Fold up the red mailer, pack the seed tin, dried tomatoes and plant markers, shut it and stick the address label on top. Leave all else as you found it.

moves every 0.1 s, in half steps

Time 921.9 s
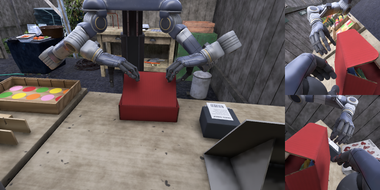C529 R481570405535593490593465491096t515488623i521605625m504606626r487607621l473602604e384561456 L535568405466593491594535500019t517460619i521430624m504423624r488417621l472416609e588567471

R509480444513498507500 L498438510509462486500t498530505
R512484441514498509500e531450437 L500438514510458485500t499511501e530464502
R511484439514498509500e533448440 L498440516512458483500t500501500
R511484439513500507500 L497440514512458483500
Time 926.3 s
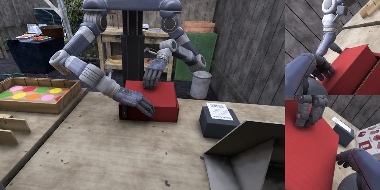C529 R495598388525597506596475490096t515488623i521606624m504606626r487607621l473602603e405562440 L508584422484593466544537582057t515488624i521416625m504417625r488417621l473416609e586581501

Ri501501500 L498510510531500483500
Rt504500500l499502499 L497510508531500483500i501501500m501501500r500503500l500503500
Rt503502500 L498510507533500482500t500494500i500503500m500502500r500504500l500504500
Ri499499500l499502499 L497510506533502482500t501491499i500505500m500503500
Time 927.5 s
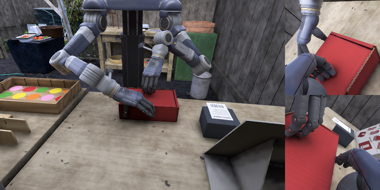C529 R496598388526596506596475490096t516488623i521602625m504606626r487607621l472604602e405562440 L508587424503600504547495588054t515488624i521420625m504417625r488418621l472415609e581574471

R487462484t499515502i500491500m500488500r500487500l500491505e492472486 L503480506t500487500i500512500m500512500r500512500l500513500
R473428473500502500500t500514501r500487500 L508450503501504499500i500512500m500512500r500512500l500513500
R462410478i500494498m500489499r500487500l501491504 L524434499493508501500t500490500i500506500m500512500r500510500l500505500
R456410495i500493499m500489500r500487500l501491503 L544438499487512504500t500497500i500504500m500505500l500504500e535480519
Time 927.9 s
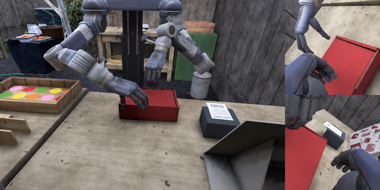C529 R489583383526596506596475489073t515504627i521591625m504593625r487591621l472594608e402555437 L512577424503600502551497586029t515475624i521430626m504431625r488431622l472428609e583570467

R452414511499502501500i500489500m500488500r500487500l501490502 L562448498483516508500t500498500m500504500e546496556
R447420521t500501498i500487500m500488500r500488500l500488501 L574458498480520508500t500498499i500504499
R437434527496504499500t500508499i500488500m500488500r500488500l500488500 L575466497480522508500t501491498i500506499m500503499
R429452533494508497500t500511500i500488500m500488500r500488500l500489500e440496544 L571474495480520508500t500498500i500502500m500501500
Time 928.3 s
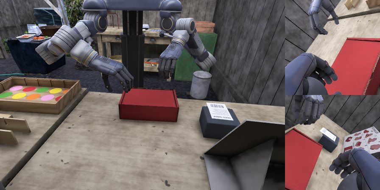C529 R476567387526596503596474487053t515509624i521576625m504577625r487575621l473578609e392550440 L527568423496599487563513577020t516470623i521436625m504434625r488432622l472430609e591571483

R419472540490514496500t500511500i500488500m500488500r500489500l500488500e433512566 L565484495480518508500t500495499i500503499m500501499
R410488546487518496500t500511500i500493500m500489500r500495500l500495500e434530587 L562490495482518507500t499504501i500497500m500499500
R407496548485520496500t500511500i500494500m500494500r500496500l500495500e444540600 L561494497484516507500
R407498548485520496500t500511500m500497500l500497500e455544608 L559496495484516507500i500497501m500499501
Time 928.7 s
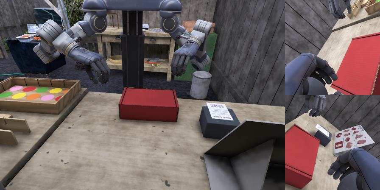C529 R457564396529595488592469476029t515522625i521566626m504566626r487566621l473570609e378555459 L540566421487596475571527566023t515472624i521434625m504434625r488432622l472430609e590577498

R407500548485520496500t500503499i500497499m500498499e470546613 L559496495483518505500
R407500548485520496500t501513496i500491497m500495498e483546614 L562496495483518505500
R407502548485522496500t500502500i500499500m500499500e497546615 L562496495483516505500
R416502546486520494500t500512498i500495500m500498500e509542603 L555498496484514507500
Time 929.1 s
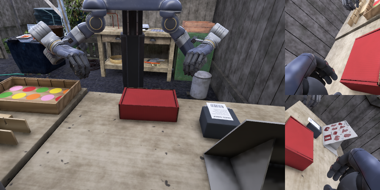C529 R436564406530591472586461466016t516531623i521561624m504563625r487565621l473568609e374566484 L554565420479591465577538552024t515473624i521433625m504433625r488432622l472430609e588579504

R447500529492512497500t501517495i500493498m500496499 L534498498490510504500
Rt500499500i500502500m500501500
Rt499491503i500507502m500503501 L500500500
Ri500508502
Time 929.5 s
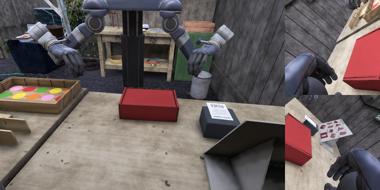C529 R432564408529590469584460464016t515532623i521563625m504564625r487565621l473568609e375569492 L556565419476590463578540548025t515473624i521433625m504433625r488432622l472430609e588580505

hold
B499506502
B497517507
B493530512
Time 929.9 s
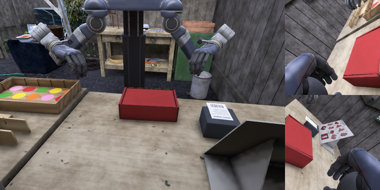C529 R437564408530590469584460465021t515529625i521564625m504564625r487565621l473568609e378569492 L561564421478590463577540549025t515473624i521433625m504433625r488432622l472430609e591580507

B490541517
B488550521
B487556523
B486559525
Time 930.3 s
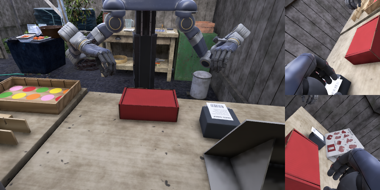C529 R468564414532590471587460471021t515529625i521564625m504564625r487565621l473568609e400569493 L591565435480590461574540554025t515473624i521433625m504433625r488432622l472430609e612580520

B485560525
B485559525
B486556524
B488550521
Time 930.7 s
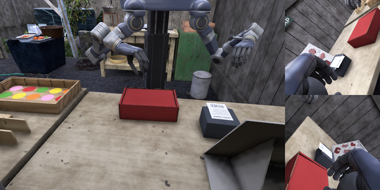C529 R501564422534590474589460477021t515529625i521564625m504564625r487565621l473568609e428569496 L622565452482590460569540560025t515473624i521433625m504433625r488432622l472430609e637580539

B490542517
B493532514
B495521509
B498509504
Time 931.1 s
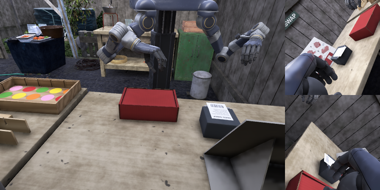C529 R517564426534590475590461480021t515529625i521564625m504564625r487565621l473568609e444569498 L637565461484590459567541562025t515473624i521433625m504433625r488432622l472430609e651580551

hold
hold
hold
L504500504
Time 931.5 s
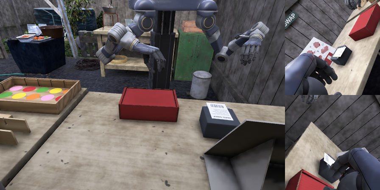C529 R516564426535590475590460480021t515529625i521564625m504564625r487565621l473568609e444569498 L636565460484590459567540562025t515473624i521433625m504433625r488432622l472430609e651580551

hold
hold
hold
hold
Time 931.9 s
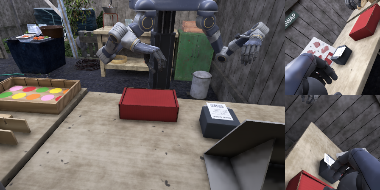C529 R516564426535590475590460480021t515529625i521564625m504564625r487565621l473568609e444569498 L636565461484590459567540562025t515473624i521433625m504433625r488432622l472430609e651580551

R459496498500506500500 L471506473494504511500
R418492493500512500500 L446512444490508521500
R403492492500516500500e488494537 L434514433487508524500
R403494492500516500500e487490532 L434514433486506525500
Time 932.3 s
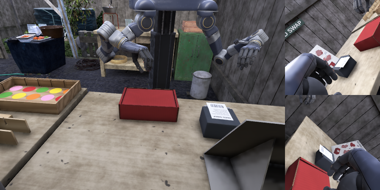C529 R502563424533590472588460474021t515529625i521564625m504564625r487565621l473568609e443568504 L626567450471584455564552556025t515473624i521434625m504433625r488432622l472430609e647583545

R404492490500514500500e488490525 L434514436486508525500
R405492492500514500500 L437516436486508525500
R405492492499516501500e504506504 L436516434486508525500
R405492492500516500500e514518489 L436516434486508525500
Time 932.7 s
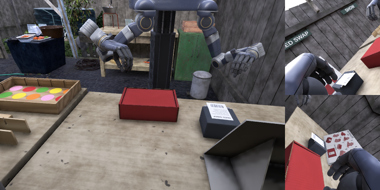C529 R478561421529590468583460463021t515529625i521564625m504564625r487565621l473568609e442568508 L609570433451570449554571545025t515473624i521434625m504433625r488432622l472430609e641587537

R407492490500514500500 L436516434487508524500
R407492490500514500500 L437516433487506524500
R407492493500516500500 L437514436486506525500
R414492495499514501500 L441514440487506524500e481496452
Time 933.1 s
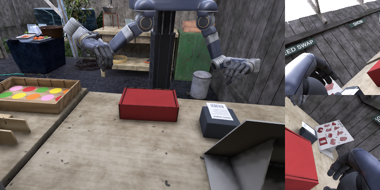C529 R457560419526590465578459453021t515529625i521564625m504564625r487565621l473568609e441567507 L595573418436554446542584534025t515473624i521434625m504433625r488432622l472430609e636589527

R446494496499508501500 L464508463491504514500
L490502490
hold
hold
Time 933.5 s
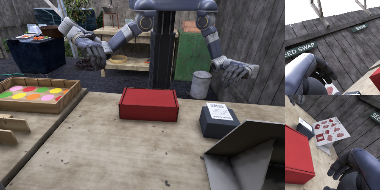C529 R453559418525590464577459452021t515529625i521564625m504564625r487565621l473568609e440565506 L592574415433550445539586532025t515473624i521434625m504433625r488432622l472430609e634588523

hold
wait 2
L503498503
hold
hold
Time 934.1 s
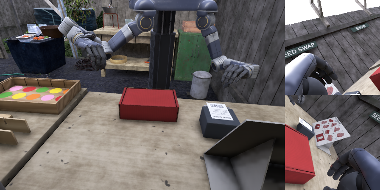C529 R453560418525590464577459452021t515529625i521564625m504564625r487565621l473568609e440565506 L592574415433550445539586532025t515473624i521434625m504433625r488432622l472430609e634588523

L501498504
hold
L493518493
L479550476
L471566464
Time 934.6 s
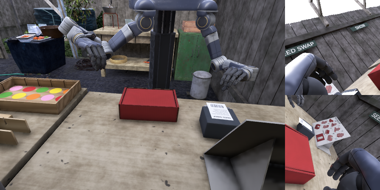C529 R453559418525590464577459452021t515529625i521564625m504564625r487565621l473568609e440565506 L591577413433550445539586532025t515473624i521434625m504433625r488432622l472430609e633588521

L469564463
L472546466
L476526470
L479510473
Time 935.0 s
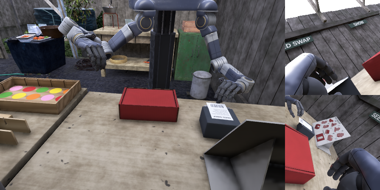C529 R453560418525590464577459452021t515529625i521564625m504564625r487565621l473568609e440565506 L584589405433550445539586532025t515473624i521434625m504433625r488432622l472430609e629587514

L481502474
L479498476
L482498476e499486470
L486498483
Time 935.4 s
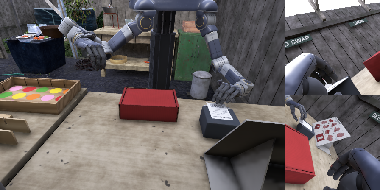C529 R453560418525590464577459452021t515529625i521564625m504564625r487565621l473568609e440565506 L579590398433550445539586532025t515473624i521434625m504433625r488432622l472430609e628584508

L493498493499500501500
hold
hold
L503498503500500500500
Lt500495500i500505500m500505500r500505500l500505500
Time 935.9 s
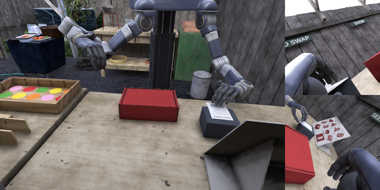C529 R453559418525590464577459452021t515529625i521564625m504564625r487565621l473568609e440565506 L578590396433550445539587531025t515473624i521434625m504433625r488432622l472430609e628584506

hold
Lt500495500i500505500m500506500r500505500l500505500
Lt500496500i500505500m500506500r500505500l500505500
Lt500496500i500505500m500506500r500505500l500505500
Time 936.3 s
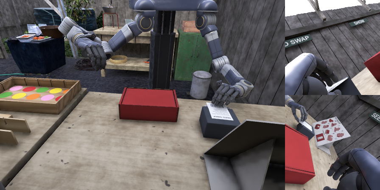C529 R453560418525590464577459452021t515529625i521564625m504564625r487565621l473568609e440565506 L578590396433550445539587532014t515468624i521439625m504439626r488438622l472436609e628584506

Lt500496500i500506500m500506500r500505500l500505500
Lt500496500i500506500m500506500r500505500l500505500
Lt500496500i500506500m500506500r500505500l500505500
Lt500496500i500505499m500501499r500505500l500505500
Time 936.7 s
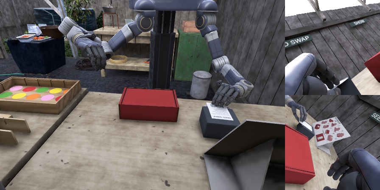C529 R453559418525590464577459452021t515529625i521564625m504564625r487565621l473568609e440565506 L578590397433550445539587531003t515464625i521446626m504446627r488445622l472443609e628584506

Lt500497499i500502499m500503498r500508500l501508500
Lt501492497i500504498m500504498
Lt501487495i499507497m500506498r500502499
Lt502487495i499509497r501504498
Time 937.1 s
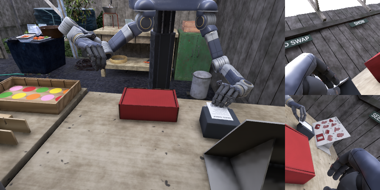C529 R453560418525590464577459452021t515529625i521564625m504564625r487565621l473568609e440565506 L578590396433550445539587531000t515461624i521446626m504446626r487449623l473451609e628583506

Lt501488496m501506497
Li499510496r501503499
hold
hold
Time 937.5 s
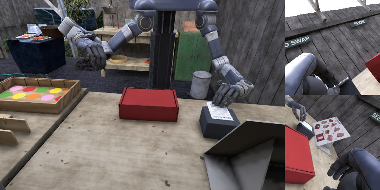C529 R453560418525590464577459452021t515529625i521564625m504564625r487565621l473568609e440565506 L578590396433549445539587531000t515461624i521447626m504447626r488450622l473451609e628583506

L501490501
L501476501
L500466500
L500462497
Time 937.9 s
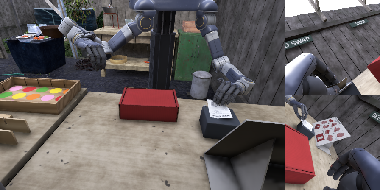C529 R453560418525590464577459452021t515529625i521564625m504564625r487565621l473568609e440565506 L578587396433550445539587531000t515459623i521448625m505448625r488451621l473451609e629583506

L500458492
L499458487
L497454483
L497452483e514476475
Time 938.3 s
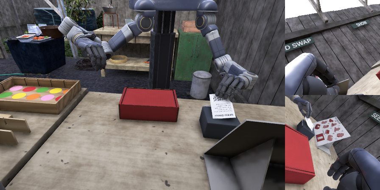C529 R453560418525590464577459452021t515529625i521564625m504564625r487565621l473568609e440565506 L577578393433550445539587532000t515459623i521448625m505448625r488451621l473451609e630580502

L497442483
L500434486
L499430487
L497432489t501491497m500503499r500502499
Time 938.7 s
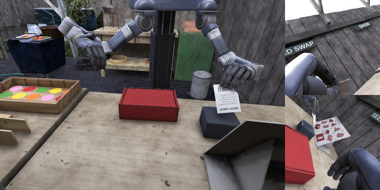C529 R453559418525590464577459452021t515529625i521564625m504564625r487565621l473568609e440565506 L577563389433550445539587532000t515459623i521448625m505448625r488451621l473451609e634574497

L499458496
L500486500
hold
L503498503
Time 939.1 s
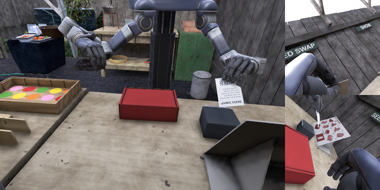C529 R453560418525590464577459452021t515529625i521564625m504564625r487565621l473568609e440565506 L576558388433550445539587532000t515459623i521448625m504448626r488452621l473451609e634572495

hold
hold
hold
hold
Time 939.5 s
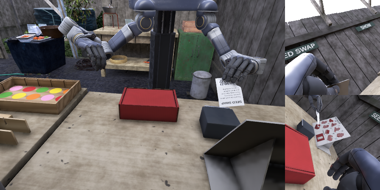C529 R453560418525590464577459452021t515529625i521564625m504564625r487565621l473568609e440565506 L576558388433550445539587532000t515459623i521448625m504448626r488452621l473451609e634572496

hold
L462500518504494504500e497512511
L422502532508490509500e487526521
L405502537508488511500e480528520
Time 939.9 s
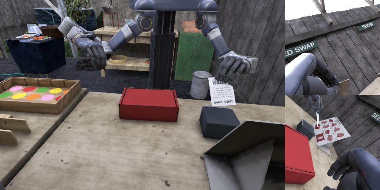C529 R453559418525590464578459452021t515529625i521564625m504564625r487565621l473568609e440565506 L568558391433550444535587536000t515459623i521448625m504448626r488452621l473451609e633575498

L403502536508486511500e481522512
L405504537508486511500e487512504
L406502536508488511500
L405500534508488511500
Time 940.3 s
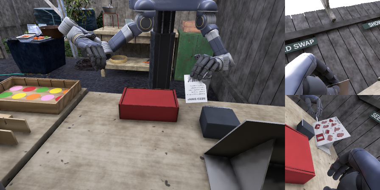C529 R453560418525590464577459452021t515529625i521564625m504564625r487565621l473568609e440565506 L546559398435548441523586545000t515459623i521448625m504448626r488452621l473451609e631577499

L406500536508486511500e519428439
L409502536508486511500e495434438
L409506536510486510500
L408504534510486510500
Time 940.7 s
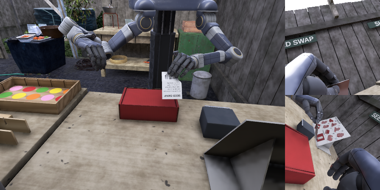C529 R453560418525590464577459452021t515529625i521564625m504564625r487565621l473568609e440565506 L525560405437547438511585552000t515459623i521448625m504448626r488452621l473451609e630565487

L408502534508486509500
L408502534507488510500
L413502531507488510500
L447502521506492506500
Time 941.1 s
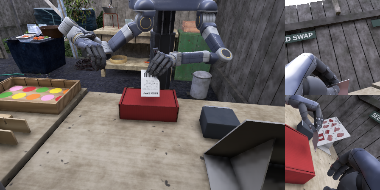C529 R453560418525590464577459452021t515529625i521564625m504564625r487565621l473568609e440565506 L505561411439546435500581558000t515459623i521448625m504448626r488452621l473451609e611566482

L484500510
hold
hold
hold
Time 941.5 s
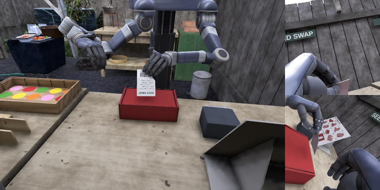C529 R453559418525590464577459452021t515529625i521564625m504564625r487565621l473568609e440565506 L503561412440546435498581559000t515459623i521448625m504448626r488452621l473451609e609566482

hold
hold
R501498504 L500496500
R501498504
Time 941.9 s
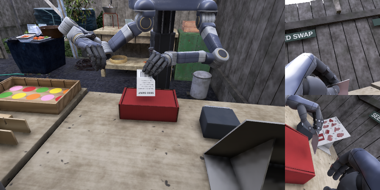C529 R453560418525590464577459452021t515529625i521564625m504564625r487565621l473568609e440565507 L503561412440546435499581559000t515459623i521448625m504448626r488452621l473451609e609566482

hold
hold
R530506493507500504500 L503516506500504500500
R557514484513498510500e496490482 L504534510500508500500
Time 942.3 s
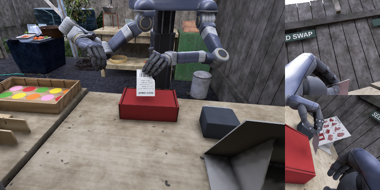C529 R455560418524591466578461451021t515529625i521564625m504564625r487565621l473568609e440565506 L502562412439546436499581559000t515459623i521448625m504448626r488452621l473451609e609567482

R567516480515496513500e493486476 L504542510499508501500
R564516480515496510500e496486470 L503538511499508501500
R561516482514496509500 L501532516500506500500
R557514484513496510500 L501526518
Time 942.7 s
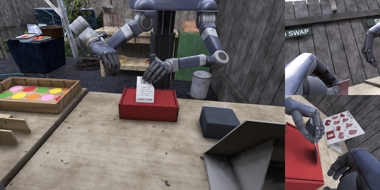C529 R469565413517596478582474450021t515529625i521564625m504564625r487565621l473568609e439562500 L503571414435546439502581559000t515459623i521448625m504448626r488452621l473451609e611571485

R557514484513498510500 L503522520e504510507
R555514482514498509500 L503522520e503508506
R554514484514496509500 L503520517
R554514484511496509500 L503520514
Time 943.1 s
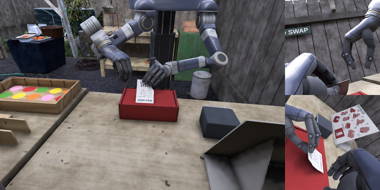C529 R480568410510599488585485450021t515529625i521564625m504564625r487565621l473568609e439559492 L503576418435546439502581559000t515459623i521448625m504448626r488452621l473451609e612573487

R554514484511498509500 L503520511
R551512487511498509500 L503518511
R548512486510498507500e508480462 L501516510
R544514488510498507500 L501512507
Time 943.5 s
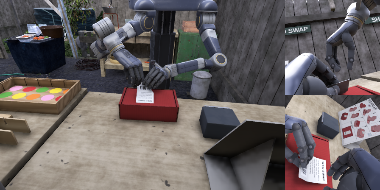C529 R491572406504600497587495450021t515529625i521564625m504564625r487565621l473568609e441555483 L503580420435546439502581559000t515459623i521448625m504448626r488452621l473451609e612575489

R541522493508498506500 L501508507
R540532498 L501506504
R537542500501500501500
R532546505 Lt501492497i500508497r500502499
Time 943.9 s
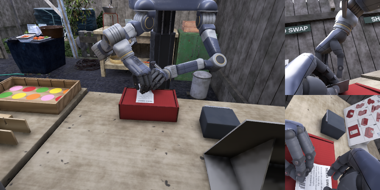C529 R500579405501600502587500451021t515529625i521564625m504564625r487565621l473568609e445557478 L503582421435546439502581559000t515459623i521448625m504448626r488453621l473451609e612576490

R521540505
R513532504
R506524503
R500518503e500506506
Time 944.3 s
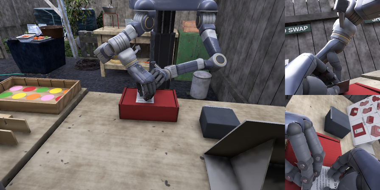C529 R503586405501600502587500451021t515528625i521564625m504564625r487565621l473568609e447561480 L503582420435546439502581559000t515459623i521448625m504449625r488454620l473451609e612576490

R500516503e499502504 L501498504t501491497r500499501
hold
hold
hold
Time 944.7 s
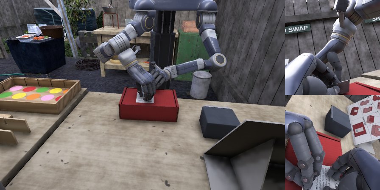C529 R503586405500600502587500451020t515529624i521564625m504564625r487565621l473568609e446560480 L503582420436546439502581559000t515460623i521448625m504449625r488453621l473451609e611576490

L501492504t501495499i499504499m500501500
L501490504t500501500i500501500m500501500
Lt500501500i500499500m500498500r500499500l500498500
L500490503t501501499i500496500m500496500r500497500l500497500
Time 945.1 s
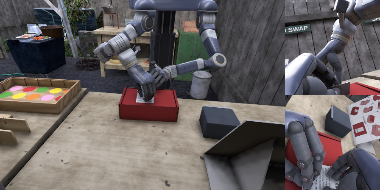C529 R503587405500600502587501451021t515529624i521564625m504564625r487565621l473568609e446560480 L503582420436546439503581559000t513464625i521449625m504450625r488453621l473451609e612576490

L501488504t502501499i500494500m500495500r500495500l500495500
L501488504t502504499i500490500m500490500r500488500l500491500
Rm500501500 L504484507t503504499m500491500r500490500l499489500
L507478513t504502499r500491500l500493500
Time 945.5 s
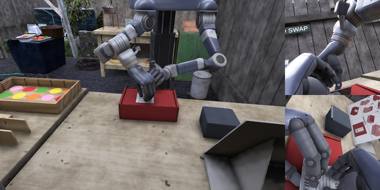C529 R503587405501600502587500451021t515529624i521564625m504564625r487565621l473568609e446560480 L503581420436546439503581559018t512473625i521439625m504440625r488443621l473442609e612575490

L510474519r500494501l500493500
Rt498500500 L511472523t505497499
L511472523t504497499e514498500
Rt499499500 L511474523t504497500e516496499
